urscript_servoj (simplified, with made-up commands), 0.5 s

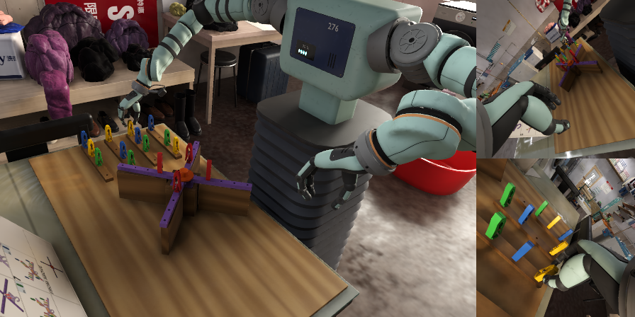R joints 9 79 -45 91 56 -23 42, 391 -496 74, 0 0 -100, 100 -2 0, 10, tips 13 24 104, 13 56 105, 5 37 62. L joints 38 87 -33 103 142 -79 -28, 417 336 341, 0 -1 -100, -34 94 0, 31, tips 12 -18 104, 18 -61 105, 4 -62 105. Torso joints 359. Base. Camera 831 577 703, -56 -62 -55, -78 62 9
right: servoj([0.1632, 1.3781, -0.7778, 1.5832, 0.9720, -0.3957, 0.7327])
right: rq_move(223)
right: set_thumb([0.013, 0.024, 0.104])
right: set_index([0.013, 0.056, 0.105])
right: set_middle([0.005, 0.037, 0.062])
left: servoj([0.6684, 1.5194, -0.5703, 1.7912, 2.4714, -1.3709, -0.4955])
left: rq_move(157)
left: set_thumb([0.012, -0.018, 0.104])
left: set_index([0.018, -0.061, 0.105])
left: set_middle([0.004, -0.062, 0.105])
set_torso([0.359])
set_base([0.000, 0.000, 0.0000])

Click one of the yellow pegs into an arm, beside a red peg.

right: servoj([0.1633, 1.3699, -0.7786, 1.5751, 0.9671, -0.3937, 0.7301])
right: rq_move(246)
right: set_thumb([0.014, 0.029, 0.104])
right: set_index([0.014, 0.051, 0.104])
left: set_index([0.018, -0.060, 0.105])
set_base([0.000, 0.000, -0.0002])
